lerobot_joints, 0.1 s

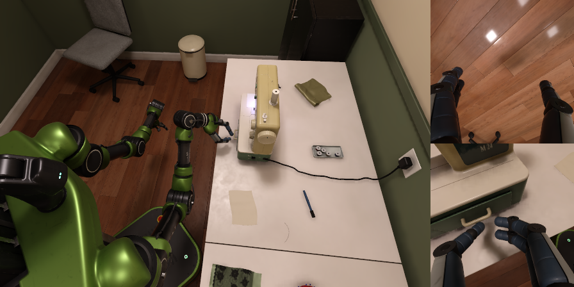R joints -43 41 95 -44 -93 161, 611 46 800, 32 -61 -73, -90 -44 -2, 17, tips 0 -39 146, 12 -3 138, -12 -6 136. L joints 41 33 51 -27 -113 -45, 442 593 405, 0 0 -100, -100 0 0, 126, tips 0 75 145, 12 -74 147, -12 -74 147. Torso joints 260. Camera 239 -391 1690, 30 44 -85, 78 -63 -4
{"right_j1.pos": -43.2, "right_j2.pos": 40.9, "right_j3.pos": 94.6, "right_j4.pos": -44.2, "right_j5.pos": -93.1, "right_j6.pos": 160.8, "right_grip.pos": 14, "right_thumb_x.pos": 0.0, "right_thumb_y.pos": -39.0, "right_thumb_z.pos": 145.5, "right_index_x.pos": 11.5, "right_index_y.pos": -3.4, "right_index_z.pos": 137.8, "right_middle_x.pos": -11.5, "right_middle_y.pos": -5.6, "right_middle_z.pos": 136.3, "left_j1.pos": 40.7, "left_j2.pos": 32.5, "left_j3.pos": 51.0, "left_j4.pos": -27.2, "left_j5.pos": -113.4, "left_j6.pos": -44.9, "left_grip.pos": 100, "left_thumb_x.pos": 0.0, "left_thumb_y.pos": 75.2, "left_thumb_z.pos": 145.4, "left_index_x.pos": 11.5, "left_index_y.pos": -74.1, "left_index_z.pos": 146.5, "left_middle_x.pos": -11.5, "left_middle_y.pos": -74.1, "left_middle_z.pos": 146.5, "t1.pos": 260.4}

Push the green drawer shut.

{"right_j1.pos": -42.4, "right_j2.pos": 40.9, "right_j3.pos": 94.6, "right_j4.pos": -43.8, "right_j5.pos": -92.6, "right_j6.pos": 160.4, "right_grip.pos": 14, "right_thumb_x.pos": 0.0, "right_thumb_y.pos": -39.8, "right_thumb_z.pos": 144.6, "right_index_x.pos": 11.5, "right_index_y.pos": -4.0, "right_index_z.pos": 137.9, "right_middle_x.pos": -11.5, "right_middle_y.pos": -5.8, "right_middle_z.pos": 136.2, "left_j1.pos": 40.7, "left_j2.pos": 32.5, "left_j3.pos": 51.1, "left_j4.pos": -27.2, "left_j5.pos": -113.5, "left_j6.pos": -44.9, "left_grip.pos": 100, "left_thumb_x.pos": 0.0, "left_thumb_y.pos": 75.2, "left_thumb_z.pos": 145.4, "left_index_x.pos": 11.5, "left_index_y.pos": -74.1, "left_index_z.pos": 146.5, "left_middle_x.pos": -11.5, "left_middle_y.pos": -74.1, "left_middle_z.pos": 146.5, "t1.pos": 260.4}
